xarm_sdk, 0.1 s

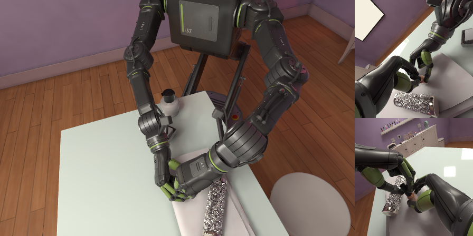R 667 229 50, 0 87 -50, 100 0 0, 23, tips 16 27 124, 24 64 125, 6 67 125, -10 43 56, -22 42 50. L 665 237 90, 0 0 -100, -63 78 0, 8, tips 16 -35 124, 24 -58 126, 5 -58 124, -11 -43 56, -22 -42 51. Camera 866 345 655, -53 -34 -78, -46 88 -7
right.set_servo_cartesian([666.6, 229.0, 50.3, 179.6, -60.2, 90.5])
right.set_gripper_position(203)
right.move_thumb(15.8, 27.3, 124.2)
right.move_index(23.9, 63.9, 124.9)
right.move_middle(6.3, 66.6, 124.8)
right.move_ring(-10.3, 43.0, 55.5)
right.move_little(-22.0, 41.6, 50.5)
left.set_servo_cartesian([664.7, 237.0, 89.9, -179.9, 0.1, -141.1])
left.set_gripper_position(74)
left.move_thumb(15.8, -34.8, 123.7)
left.move_index(23.6, -58.0, 125.6)
left.move_middle(5.5, -58.2, 124.4)
left.move_ring(-10.5, -42.5, 55.7)
left.move_little(-22.2, -41.6, 50.7)

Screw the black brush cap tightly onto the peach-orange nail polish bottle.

right.set_servo_cartesian([666.9, 228.1, 50.5, 179.6, -60.2, 90.5])
right.set_gripper_position(75)
right.move_thumb(18.0, 54.3, 114.2)
right.move_index(21.6, 52.4, 121.2)
right.move_middle(5.3, 55.6, 120.7)
right.move_ring(-10.7, 42.4, 56.0)
right.move_little(-21.3, 40.8, 51.0)
left.set_servo_cartesian([665.0, 237.4, 89.7, -179.9, -0.1, -149.3])
left.set_gripper_position(0)
left.move_thumb(15.7, -38.2, 122.7)
left.move_index(23.0, -55.9, 125.1)
left.move_middle(5.5, -56.7, 123.9)
left.move_ring(-10.7, -42.7, 55.6)
left.move_little(-21.8, -41.6, 50.6)
